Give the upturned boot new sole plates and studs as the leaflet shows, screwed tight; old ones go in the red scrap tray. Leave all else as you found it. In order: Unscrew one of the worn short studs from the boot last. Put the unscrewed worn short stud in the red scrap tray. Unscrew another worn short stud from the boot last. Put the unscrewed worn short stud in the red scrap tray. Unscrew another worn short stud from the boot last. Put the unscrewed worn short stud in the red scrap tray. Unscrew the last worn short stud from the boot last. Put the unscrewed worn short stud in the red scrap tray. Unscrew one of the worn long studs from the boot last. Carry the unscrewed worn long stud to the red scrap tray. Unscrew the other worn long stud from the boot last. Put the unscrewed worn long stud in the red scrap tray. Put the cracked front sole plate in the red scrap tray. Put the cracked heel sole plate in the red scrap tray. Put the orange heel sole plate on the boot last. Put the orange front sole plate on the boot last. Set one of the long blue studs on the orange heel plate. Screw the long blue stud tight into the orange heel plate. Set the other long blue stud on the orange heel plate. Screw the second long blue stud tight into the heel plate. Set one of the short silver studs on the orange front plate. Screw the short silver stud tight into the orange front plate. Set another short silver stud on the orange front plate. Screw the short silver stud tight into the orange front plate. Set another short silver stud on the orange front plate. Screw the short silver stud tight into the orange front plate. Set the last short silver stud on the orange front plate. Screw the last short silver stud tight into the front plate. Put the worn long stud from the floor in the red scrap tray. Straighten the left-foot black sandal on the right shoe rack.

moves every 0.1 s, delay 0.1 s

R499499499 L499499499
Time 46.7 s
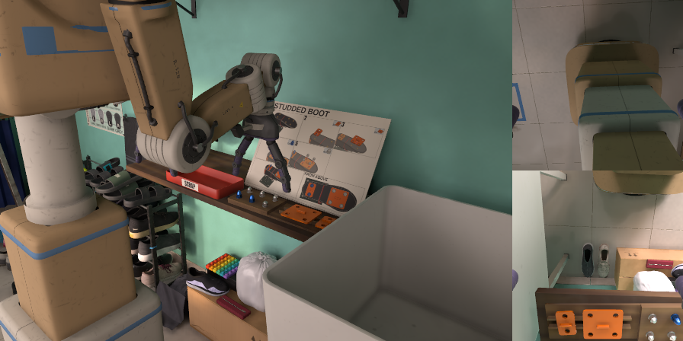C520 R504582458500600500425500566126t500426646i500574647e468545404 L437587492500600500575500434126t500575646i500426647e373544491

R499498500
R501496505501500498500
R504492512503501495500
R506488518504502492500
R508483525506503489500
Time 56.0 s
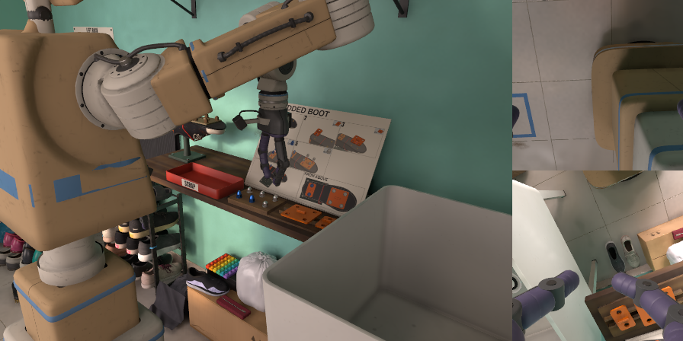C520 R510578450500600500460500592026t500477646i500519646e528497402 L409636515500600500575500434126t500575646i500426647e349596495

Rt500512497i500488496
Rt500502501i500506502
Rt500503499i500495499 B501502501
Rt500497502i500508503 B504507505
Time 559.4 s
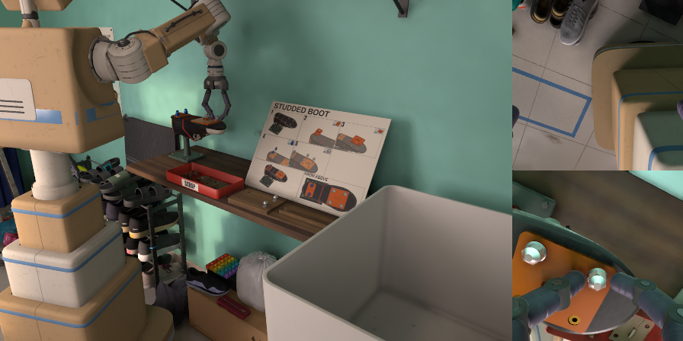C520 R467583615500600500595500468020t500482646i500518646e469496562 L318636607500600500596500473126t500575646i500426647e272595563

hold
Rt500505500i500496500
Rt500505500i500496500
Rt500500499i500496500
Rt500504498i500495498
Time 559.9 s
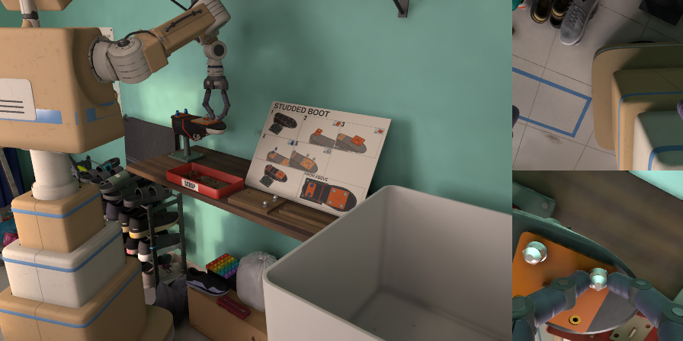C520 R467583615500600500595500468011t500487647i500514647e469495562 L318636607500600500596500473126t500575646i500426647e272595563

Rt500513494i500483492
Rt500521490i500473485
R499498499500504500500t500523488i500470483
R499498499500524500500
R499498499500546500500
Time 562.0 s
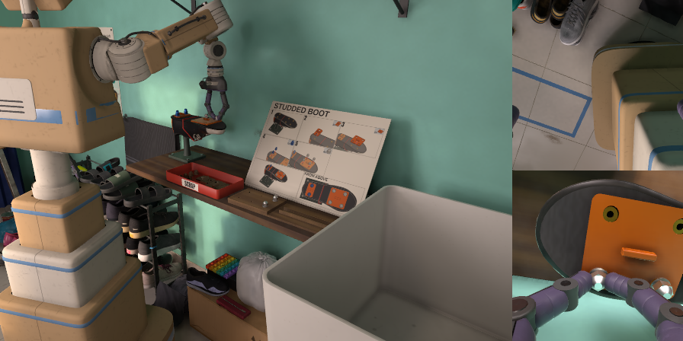C520 R467583615500600500417500555008t500488645i500512646e471499563 L318636607500600500596500473126t500575646i500426647e272595563

R499498499500559500500
R499498499500555500500e499502502
R499498499501534500500
R499498499501514500500
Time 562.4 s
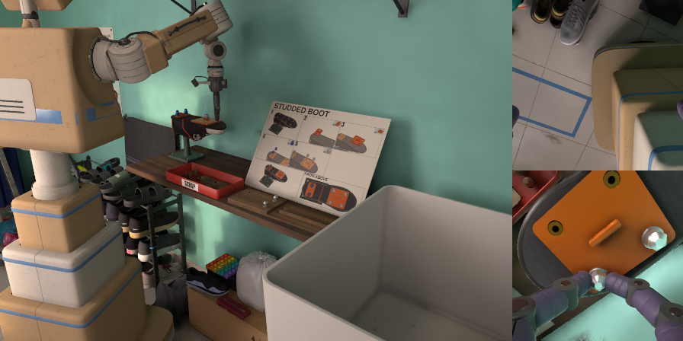C520 R467583615500600500493500600008t500488645i500512646e471500563 L318636607500600500596500473126t500575646i500426647e272595563

R499498499500503500500
hold
hold
Rt500516492i500477488
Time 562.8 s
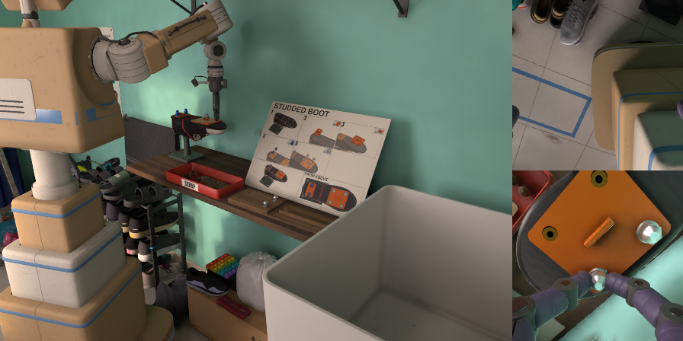C520 R467583615500600500498500600008t500488645i500513646e471499563 L318636607500600500596500473126t500575646i500426647e272595563

Rt500506498i500492497
Rt500499500i500501500
Rt500497500i500503500
Rt500497500i500503500
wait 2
Rt500498500
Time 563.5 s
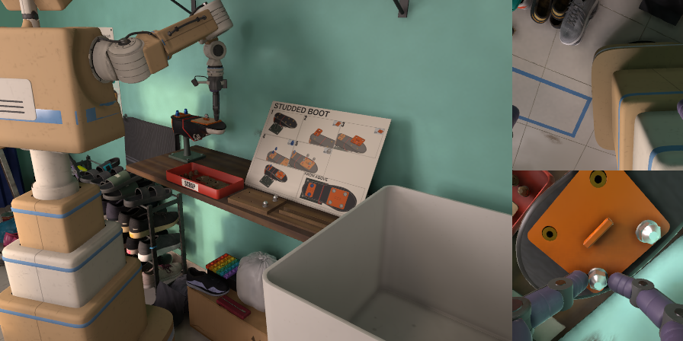C520 R467583615500600500499500600017t500483646i500517646e471499563 L318636607500600500596500473126t500575646i500426647e272595563

Ri500501500
R499498499t500498500
R499496499
R499487499500498500500
R497478496500495500500e495484496
R490478481500489500500e502478484
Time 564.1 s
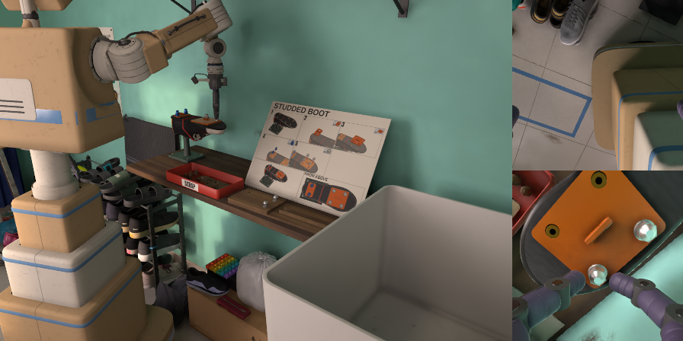C520 R467581615500600500498500600019t500482646i500517646e471498563 L318636607500600500596500473126t500575646i500426647e272595563

R482483464500483500500
R476490451500479500500
R474496445501477501500
R476504443502476502500
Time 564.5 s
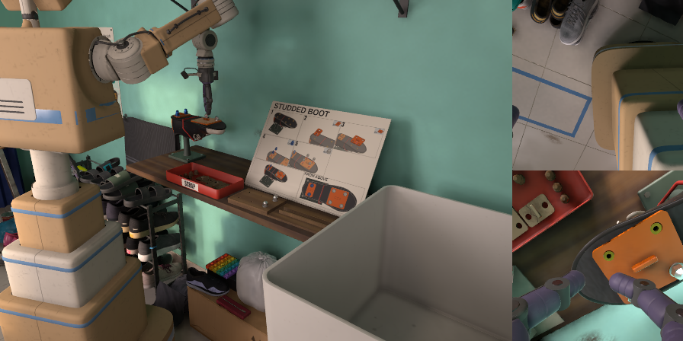C520 R459574600500600501472499596019t500482646i500517646e475491552 L318636607500600500596500473126t500575646i500426647e272595563

R481512442503475504500e526512459
R494527450505476505500
R507540460506476506500
R516548469507476505500
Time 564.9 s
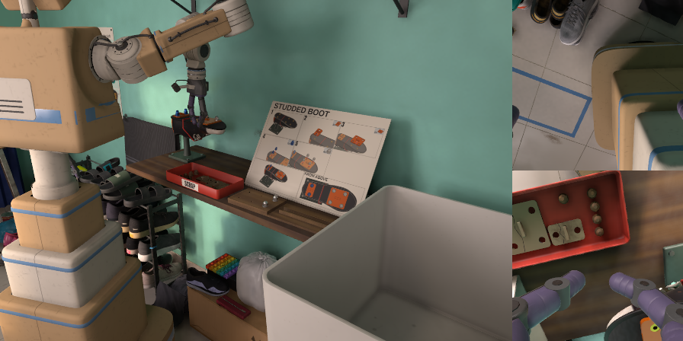C520 R454582578494600508440490580019t500482646i500517646e487497534 L318636607500600500596500473126t500575646i500426647e272595563

R522551472509476503500
R526547472509477500500
R531541469508477496500
R538531465504477491500
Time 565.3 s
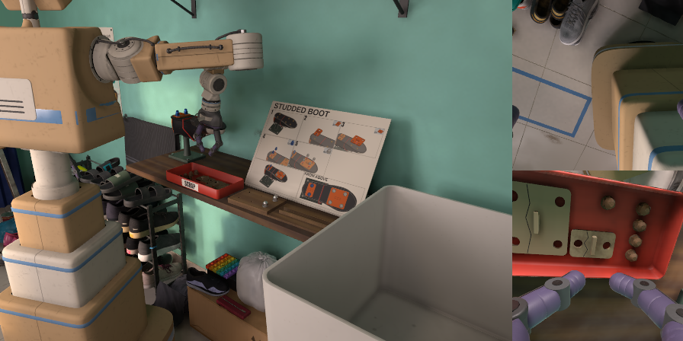C520 R464603566486598516417480553019t500482646i500517646e494518512 L318636607500600500596500473126t500575646i500426647e272595563

R543520462500477488500e493521459
R546509462500477487500e490510459
R548503460501477488500e486501457
R549499459500477489500e485493460
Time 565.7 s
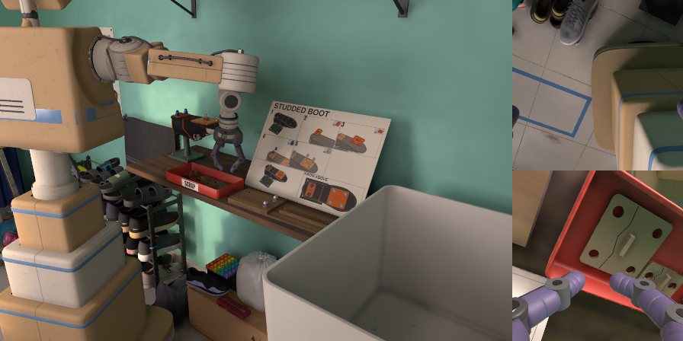C520 R482612550496599515403492521019t500482646i500517646e491529492 L318636607500600500596500473126t500575646i500426647e272595563

R548497461500477490500e486489468
R547497462499477491500e486490476
R547498463498478492500
R541499467498480493500
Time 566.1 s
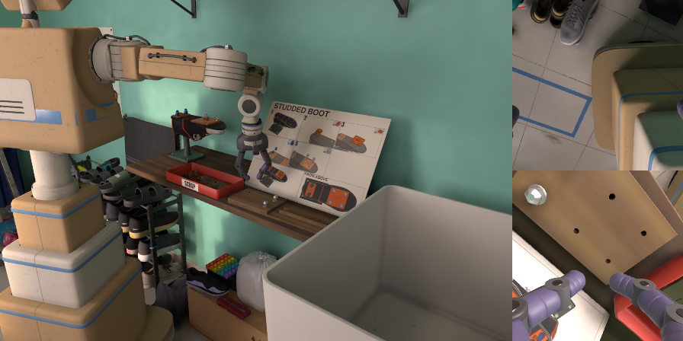C520 R500612535502599515400503491019t500482646i500517646e484526477 L318636607500600500596500473126t500575646i500426647e272595563

R534501472497484494500
R523505482495491497500
R514508490494496500500
R506506496496499501500
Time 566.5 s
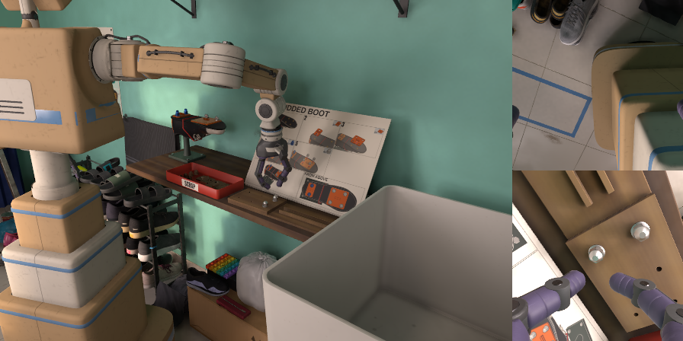C520 R515613523505599511405508469019t500482646i500517646e483523475 L318636607500600500596500473126t500575646i500426647e272595563

hold
hold
hold
hold
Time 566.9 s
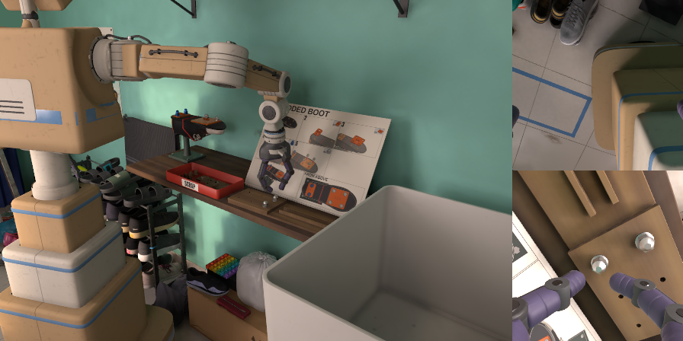C520 R517615522504600508406506467019t500482646i500517646e484523478 L318636607500600500596500473126t500575646i500426647e272595563

hold
R499499500
R499499501
hold
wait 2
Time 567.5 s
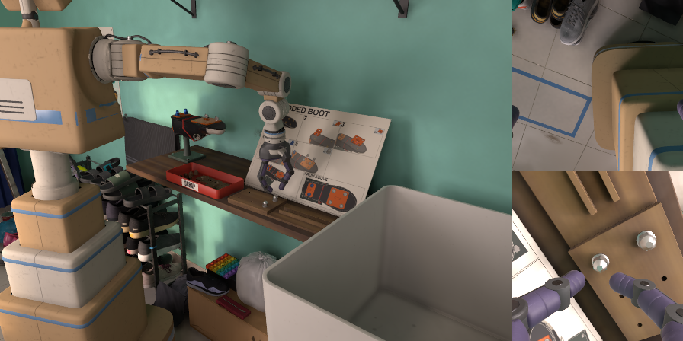C520 R517615522504600508406506467019t500482646i500517646e485524478 L318636607500600500596500473126t500575646i500426647e272595563

R499506500496498502500
R499514500493496503500
R500517501494497503500
R499514500497498501500
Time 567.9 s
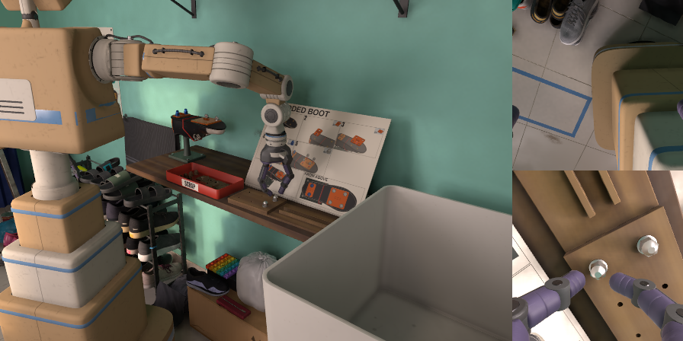C520 R517618523501600503406502465019t500482646i500517646e487524483 L318636607500600500596500473126t500575646i500426647e272595563

R499507499499499500500
hold
hold
hold
Rt500504500i500496500
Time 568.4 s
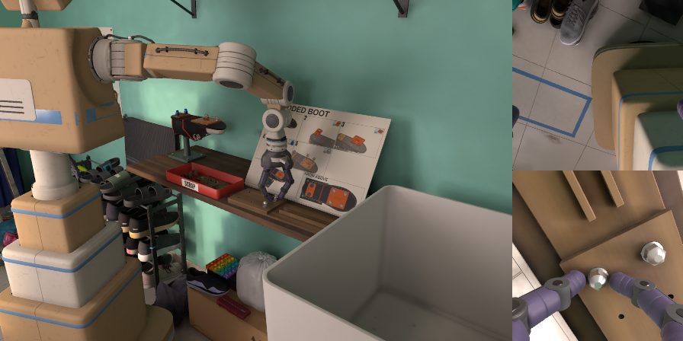C520 R517623523500600500407500463019t500482646i500517646e489525486 L318636607500600500596500473126t500575646i500426647e272595563

hold
Rt500504500
Rt500505500i500496500
Ri500496500
Rt500503499i500495499
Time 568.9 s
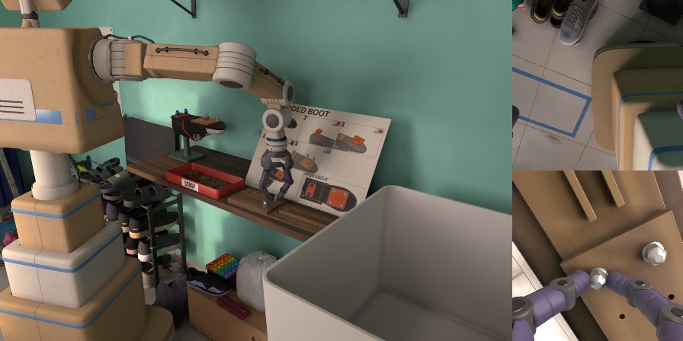C520 R517623523500600500407500463012t500486646i500514646e489525486 L318636607500600500596500473126t500575646i500426647e272595563

Rt500511495i500484493
Rt500518490i500473485
R499496499t500520489i500471483
R498490499t500520490i500470483
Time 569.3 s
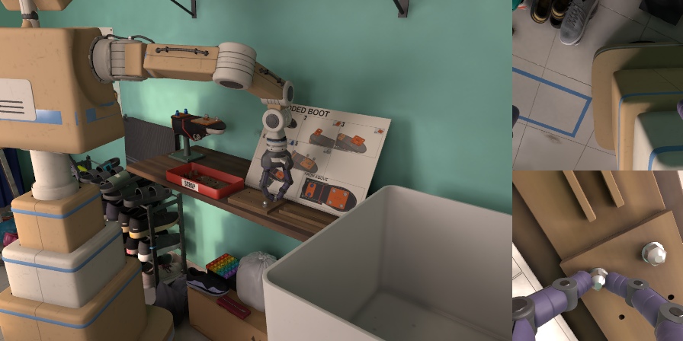C520 R517623522500600500407500463008t500488645i500512646e489525486 L318636607500600500596500473126t500575646i500426647e272595563

R498484500503500498500
R498480499506500497500e491500478
R499482498507500497500
R499490499504500498500
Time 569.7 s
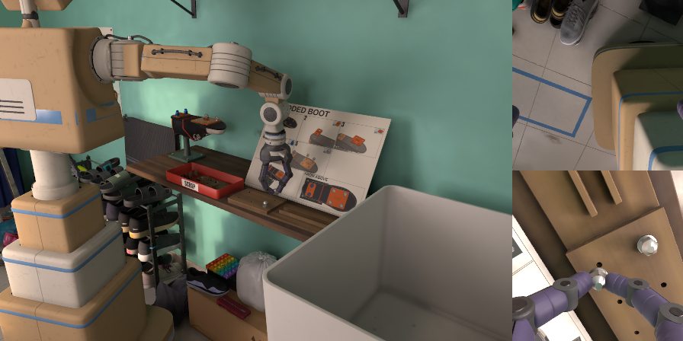C520 R517617523503600504407504463007t500488645i500512646e486524481 L318636607500600500596500473126t500575646i500426647e272595563

hold
hold
hold
R492492503503500499500
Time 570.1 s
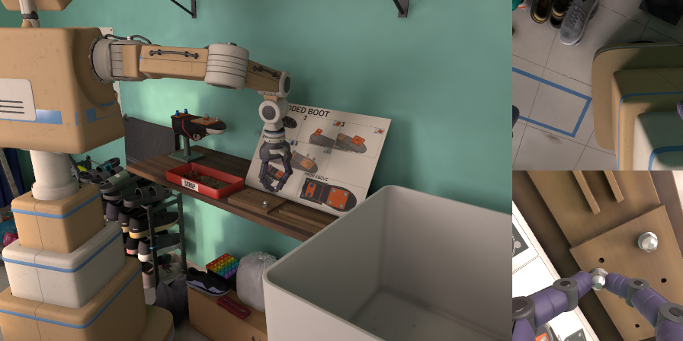C520 R517615523504600508407507463007t500488645i500512646e485524478 L318636607500600500596500473126t500575646i500426647e272595563

R484486509506500498500
R473488519506500499500
R462494529504500502500
R455497536502500504500
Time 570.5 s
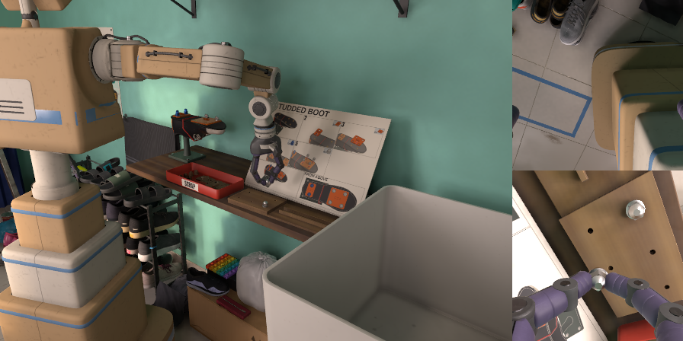C520 R511612527506599513407511464007t500488645i500512646e482524474 L318636607500600500596500473126t500575646i500426647e272595563

R452498538501500504500
R452499538500500505500e516505530
R451499537500499506500
R451497538500499506500
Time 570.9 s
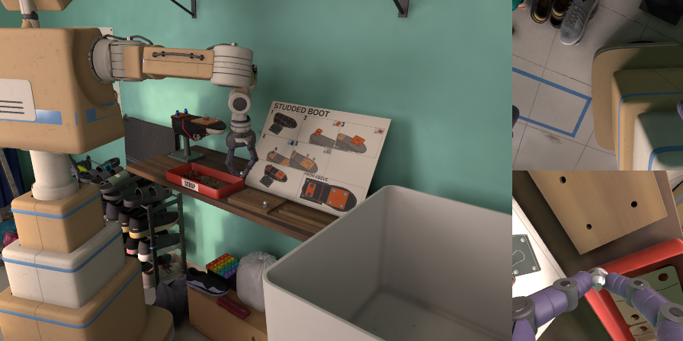C520 R489612545500599515407505464007t500488645i500512646e487525483 L318636607500600500596500473126t500575646i500426647e272595564

R451495538500500507500
R453490537502500509500
R456483535503496508500
R460477532502478502500e506495546
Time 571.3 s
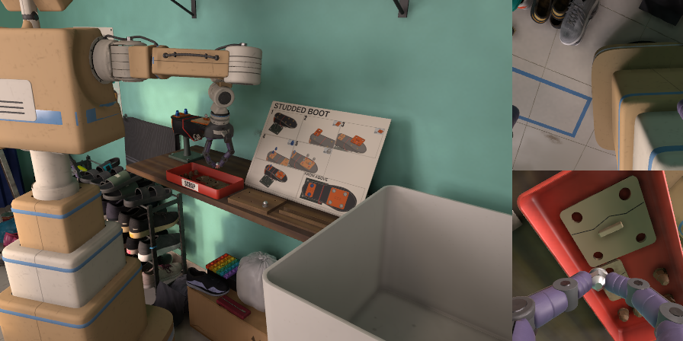C520 R469609562490598516407496463007t500488645i500512646e493526501 L318636607500600500596500473126t500575646i500426647e272595564

R466474528500460495500e503489557
R471471525499450491500e496479563 Le501500500
R472469523498446489500e488466564
R474468522498444489500e480452559
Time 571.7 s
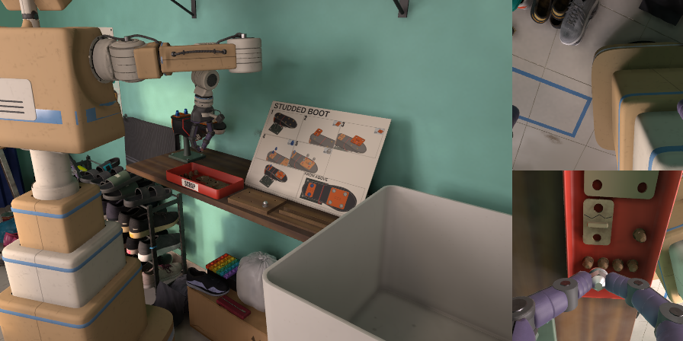C520 R455598574490599509444502417007t500488645i500512646e494521524 L318636607500600500596500473126t500575646i500426647e272595563

R475468522497445491500e472444550
R477468523497444493500e467449542
R478470524498445495500e466457532
R483474529499445498500e470468524
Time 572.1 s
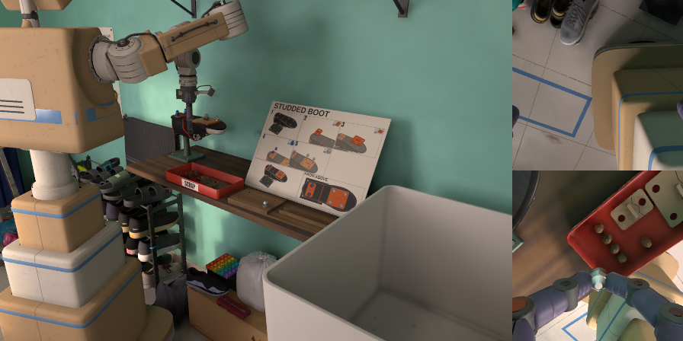C520 R447587582498600501513501401007t500488645i500512646e483500546 L318636607500600500596500473126t500575646i500426647e272595563

R490478535500444500500e473479521
R498485540500444501500
R505491541501445500500
R510496540501447500500
